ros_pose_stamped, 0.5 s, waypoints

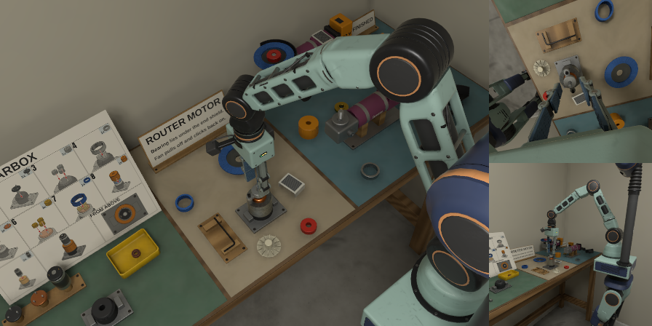R 479 131 136, 0 0 -100, 100 -5 0, 44. Base. Camera -111 485 1118, 53 -30 -80, -59 -80 -10
pose: {position: {x: 0.4787, y: 0.1312, z: 0.1364}, orientation: {x: 0.726, y: 0.688, z: -0.001, w: 0.003}}
gripper: {position: 0.0444}
base: {forward: 0.0000, left: 0.0000, turn_left: 0.000}

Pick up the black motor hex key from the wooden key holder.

pose: {position: {x: 0.4647, y: 0.2113, z: 0.1124}, orientation: {x: 0.943, y: 0.325, z: -0.021, w: -0.067}}
gripper: {position: 0.0123}
base: {forward: -0.0001, left: -0.0001, turn_left: 0.000}
